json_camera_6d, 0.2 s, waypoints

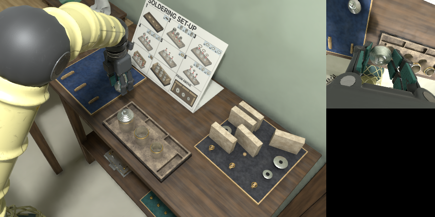R -148 -88 1093, -1 60 80, 69 59 -43, 49. Camera 977, 0 -61 -79
{"arm": {"position": [-0.148, -0.088, 1.093], "rotation": [0.728, -0.545, 0.416, 0.686, 0.585, -0.433], "gripper": 0.049}}

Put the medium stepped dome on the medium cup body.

{"arm": {"position": [-0.129, -0.058, 1.069], "rotation": [0.728, -0.543, 0.419, 0.686, 0.581, -0.439], "gripper": 0.045}}
